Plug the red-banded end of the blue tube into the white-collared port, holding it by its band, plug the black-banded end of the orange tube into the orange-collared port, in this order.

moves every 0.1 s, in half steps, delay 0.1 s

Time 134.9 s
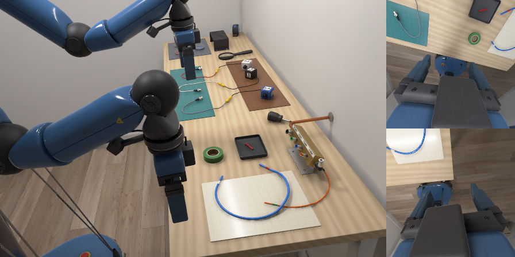C532 R476610361500600500517500401094e400576369 L482592475500600500517500402094e406558478

hold
B501501501
B504502503
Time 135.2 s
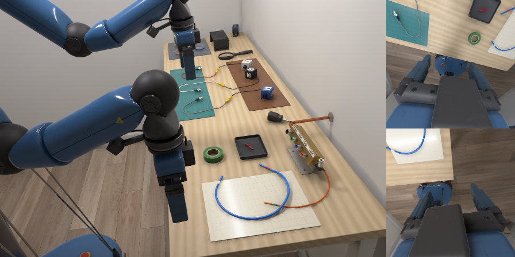C532 R476610361500600500517500402094e400576369 L482591476500600500518500402094e406558478

B507504505
B510506507
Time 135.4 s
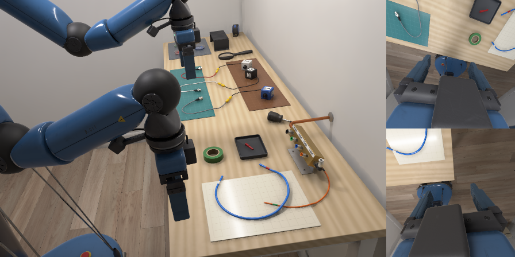C532 R477610362500600500518500402094e401576370 L482591477500600500518500402094e406558478

B514508510
B517510512
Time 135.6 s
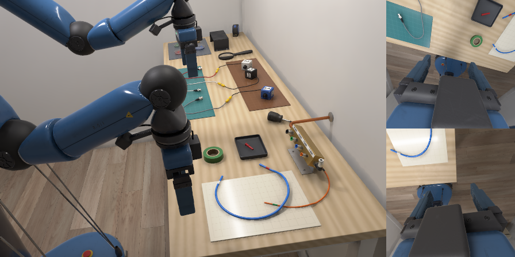C532 R480610366500600500519500402094e403576372 L484591481500600500519500402094e408558481

B520512514
R500500502 B523514517
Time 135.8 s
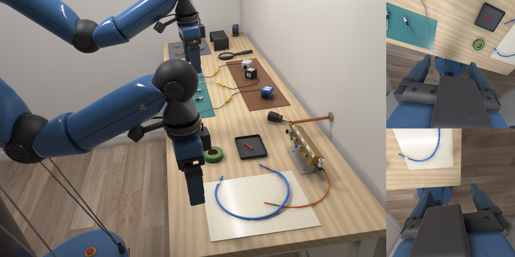C532 R485610372500600500521500402094e407576376 L486591487500600500521500402094e410558485

B525515519
L500500502 B526516519
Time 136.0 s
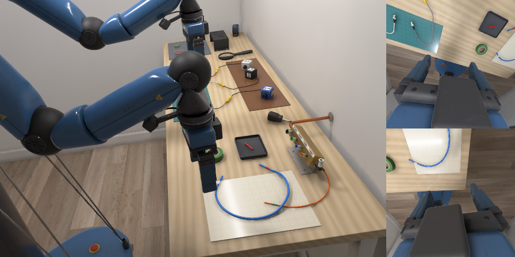C532 R491610381500600500524500403094e413576382 L489591495500600500524500403094e413558491

B529518521
B531519522
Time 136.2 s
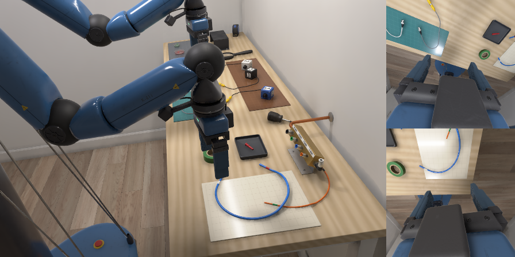C532 R497610391500600500527500404094e419576389 L492591505500600500527500404094e416558498

B531519523
B531519523
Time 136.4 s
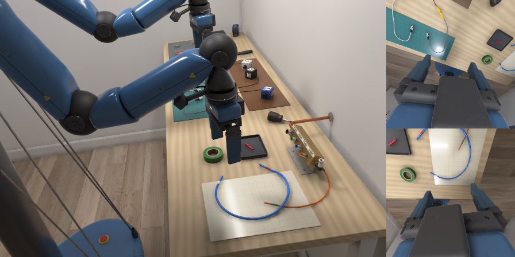C532 R504610402500600500530500405094e427576398 L495591516500600500530500405094e419558506

B532520524
B533520524
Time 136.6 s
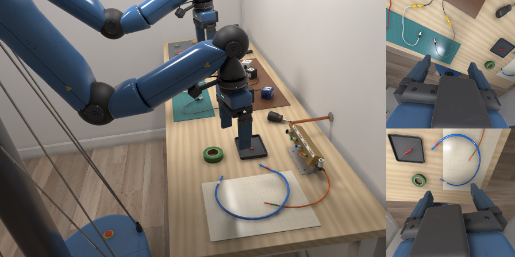C532 R513610417500600500534500406094e437576411 L499592531500600500535500406094e424558519

B532520524
B531519523
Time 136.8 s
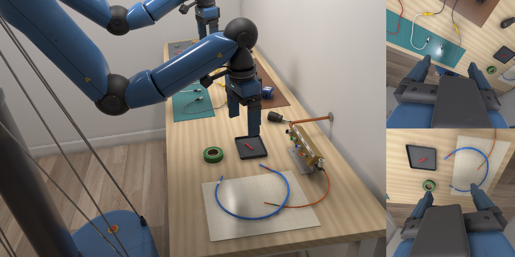C532 R520610430500600500538500408094e444576421 L501591543500600500538500408094e426558528

B530518522
B529517520
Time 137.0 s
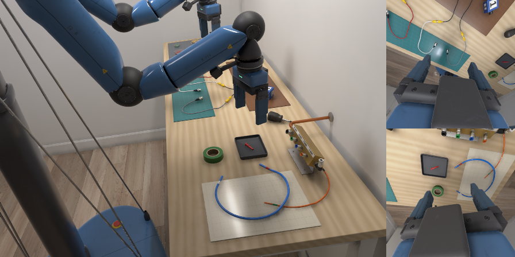C532 R524610439500600500540500409094e447576426 L502592551500600500541500409094e428558533

B527516519
B524515518
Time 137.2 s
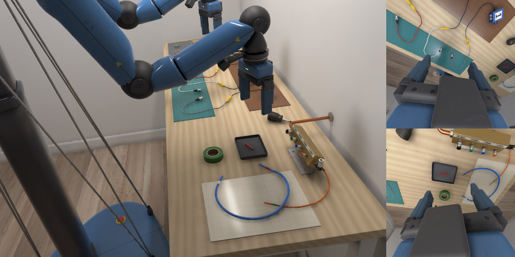C532 R530610452500600500544500410094e455576439 L504592564500600500544500410094e431558544

B522513517
B519512514
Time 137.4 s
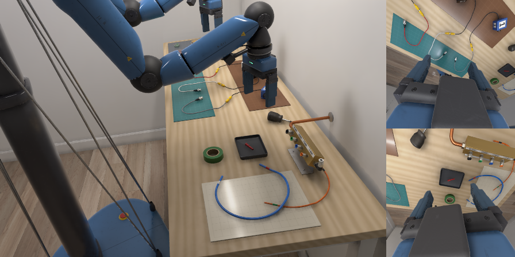C532 R534610461500600500546500411094e459576446 L505592572500600500547500411094e432558551

B516510512
B513508510
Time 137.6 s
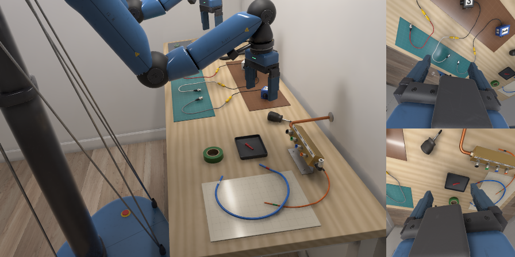C532 R536610467500600500548500412094e461576449 L505592577500600500548500412094e432558553

B510506507
B507504504
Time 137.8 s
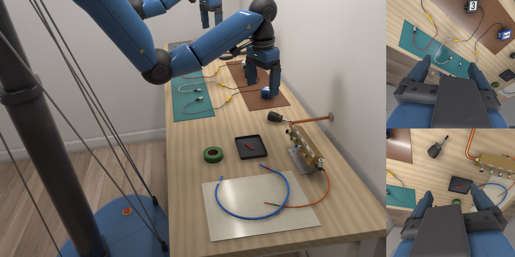C532 R538610472500600500549500413094e463576454 L505592582500600500549500413094e433558559

hold
hold
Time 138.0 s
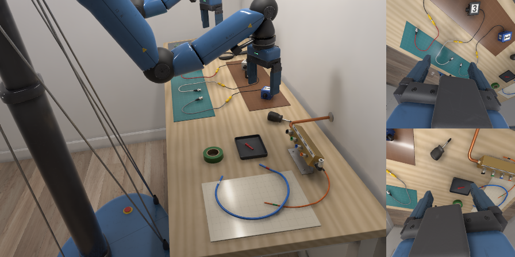C532 R538610474500600500549500413094e464576455 L506592583500600500550500413094e433558559

hold
hold
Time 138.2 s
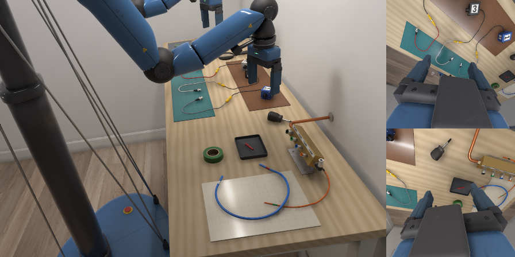C532 R538610473500600500549500413094e464576455 L505592583500600500549500413094e433558559

hold
hold
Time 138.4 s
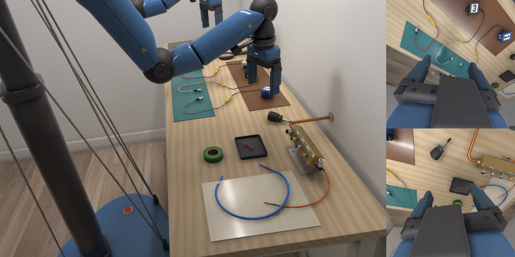C532 R538610473500600500549500413094e464576455 L505591583500600500549500413094e433558559

hold
R500506500e500506500 L500506500e500506500
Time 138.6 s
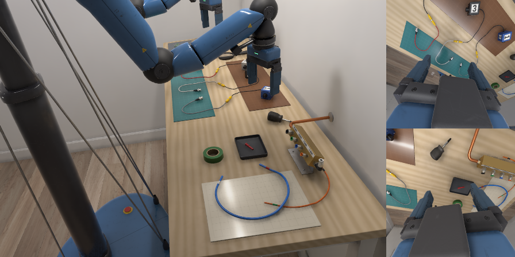C532 R538610473500600500549500413094e464576455 L505592583500600500549500413094e433558559

R500520498e500522500 L500520498e500522500
R500536498e500536500 L500536498e500536500
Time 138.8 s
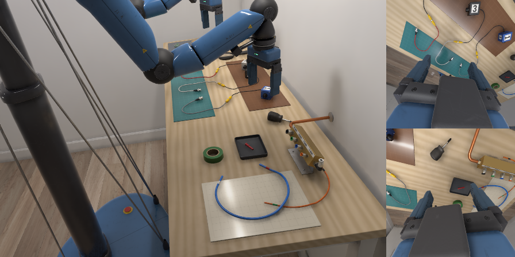C532 R538611473500600500549500413094e464576455 L505593583500600500550500413094e433559559

R500546500e498542500 L500546500e498542500
R500548502e498542500 L500548502e498542500
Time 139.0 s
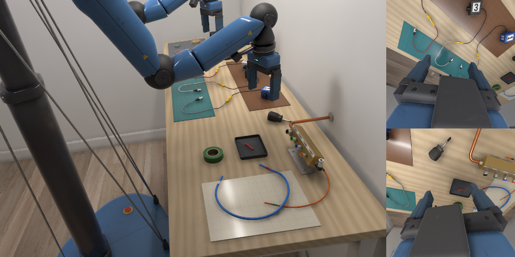C532 R538616473500600500549500413094e464580455 L505598583500600500549500413094e433563559

R500544502e498542500 L498544500e498542500
R500530500e502540500 L498530500e502538500
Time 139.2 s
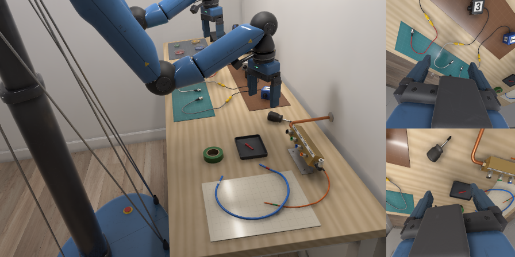C532 R538622473500600500549500413094e464585455 L506603583500600500549500413094e433567559

Re502524500 L500512500e502522502
R500500498
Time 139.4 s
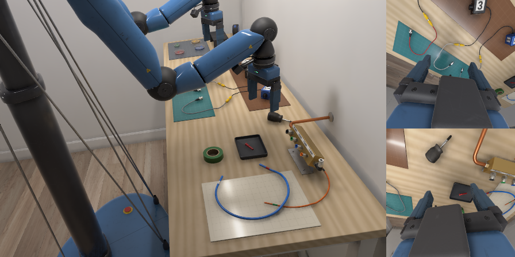C532 R538625473500600500549500413094e464589455 L505606583500600500549500413094e433572559

hold
hold
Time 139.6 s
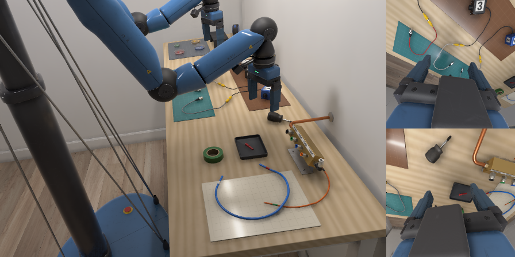C532 R538624473500600500549500413094e464590455 L506606583500600500549500413094e433572560

hold
R497502494502504500500
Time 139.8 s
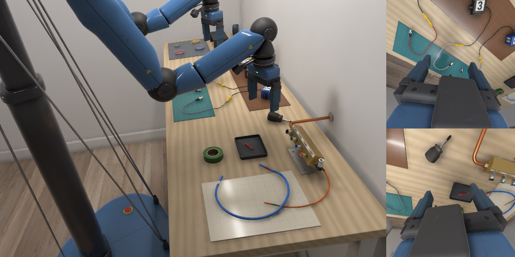C532 R538624473500600500549500413094e464590455 L505606583500600500549500413094e433572559

R495504485502510502500
R493504471504520501500
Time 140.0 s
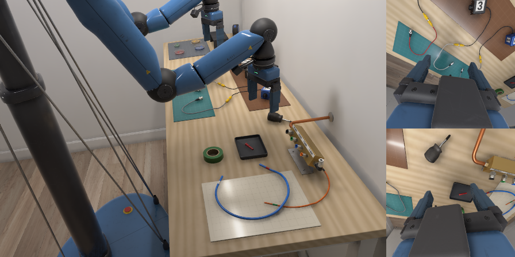C532 R538625472500600501547501412094e464590455 L506606583500600500549500413094e433572559

R493506459508528501460
R492508453509532503460
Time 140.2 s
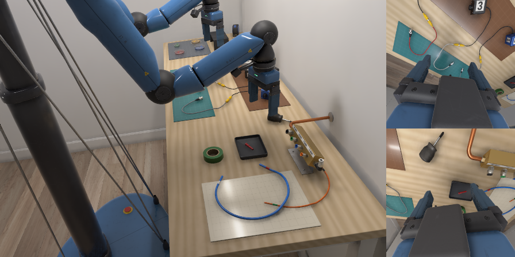C532 R537625467500600504536504407094e462591452 L506606583500600500549500413094e433572559

R492510451509534505460
R492512451509534505500
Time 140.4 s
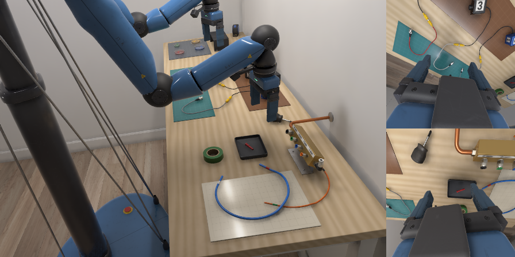C532 R536626463499600507527507404088e461592451 L505606583500600500549500413094e433572559

R492512453509534507460
R492510455509536507468
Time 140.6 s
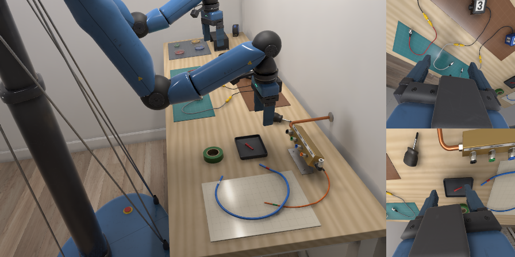C532 R535628457498599511514511402060e460592448 L506606583500600500549500413094e433572559

R493510457509536507500
R493512459510534509500
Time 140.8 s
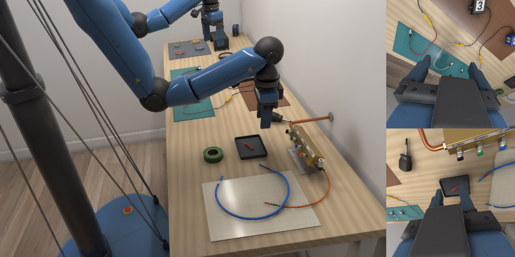C532 R534629452497599515499515401035e459592446 L506606583500600500549500413094e433572559

R495512458510534509500
R498512462510534511500
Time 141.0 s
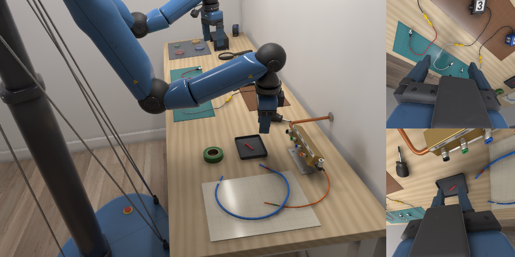C532 R534630448496598519486518403035e459593444 L505606583500600500549500413094e433572559

R496514464510532511500
R496514466510532511500
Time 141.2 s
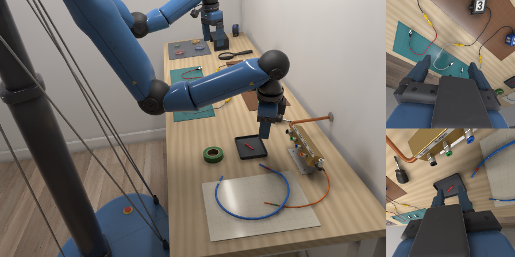C532 R533632443495597525469522407035e459592441 L506606583500600500549500413094e433572559

R497512468510532512500
R499512470511532514500
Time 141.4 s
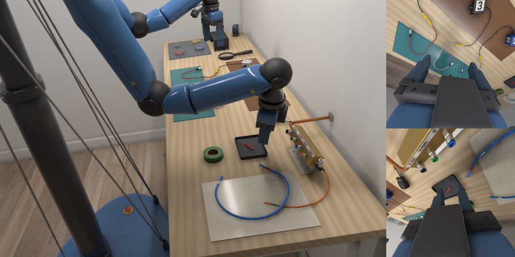C532 R533633440494596528460524412035e460592439 L506606583500600500549500413094e433572559

R499514470513532516500
R499512472513530516500
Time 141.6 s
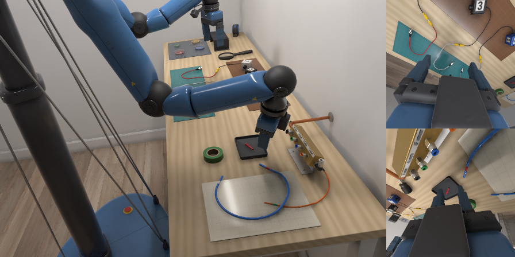C532 R533635437492594534447525419035e461592437 L505606583500600500549500413094e433572559

R500512476511530516500
R501512480511530518500
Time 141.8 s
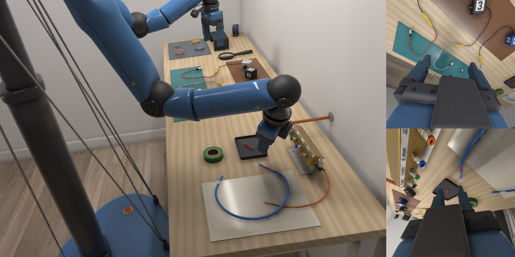C532 R533636433490591539437525427035e462591435 L506606583500600500549500413094e433572559

R501514482511528520500
R501512484512526522500
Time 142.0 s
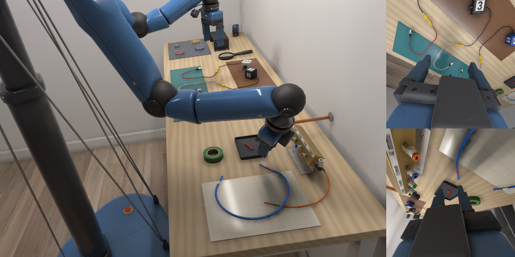C532 R533638431488588546425522438035e465589431 L506606583500600500549500413094e433572559

R502512486514524524500
R500510488514520526500
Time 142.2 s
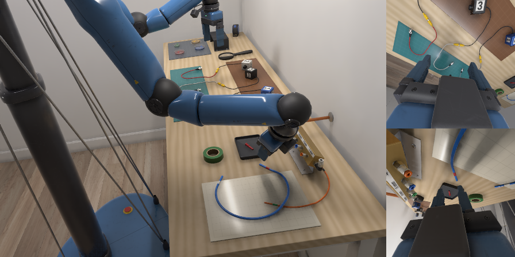C532 R533639430485585551419519445035e467588430 L505606583500600500549500413094e433572559

R500506490513516528500
R501504494511514527500
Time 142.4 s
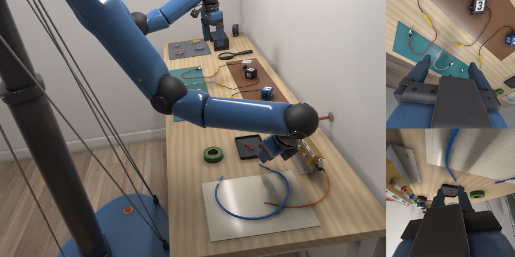C532 R533641428478579558412511453035e473583425 L506606583500600500549500413094e433572559

R499504496510512525500
R497502496509508519500
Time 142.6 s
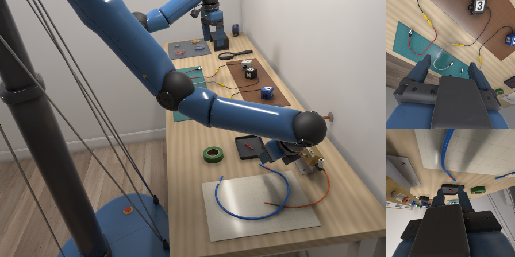C532 R533641428475575561410505457035e476581424 L506606583500600500549500413094e433572559

R500500498506504511500
hold
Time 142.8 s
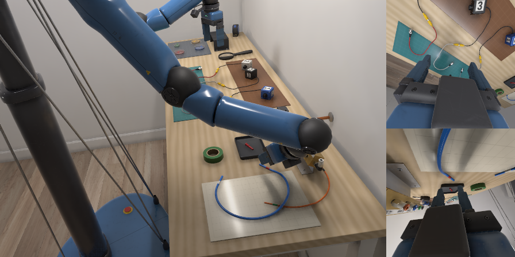C532 R533642427471571565409500459035e480576421 L506606583500600500549500413094e433572559

hold
R498498500
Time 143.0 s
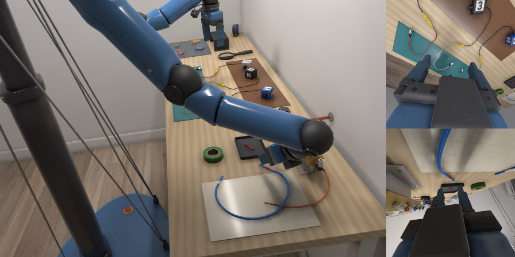C532 R533642427471570565409500459035e481576421 L506606583500600500549500413094e433572559

hold
hold
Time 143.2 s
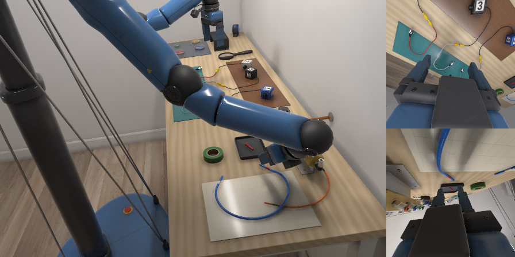C532 R533641427471571565409500459035e480576421 L506606583500600500549500413094e433572559

R498510502500500500485
R497520507
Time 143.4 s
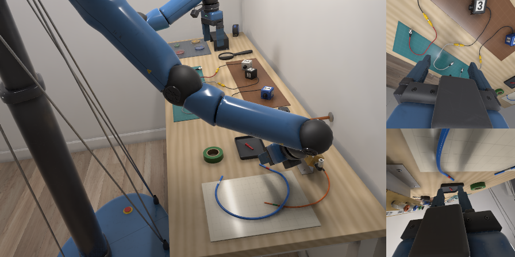C532 R533642428471571565409500459035e481576421 L506606583500600500549500413094e433572559

R497528509
R497534507
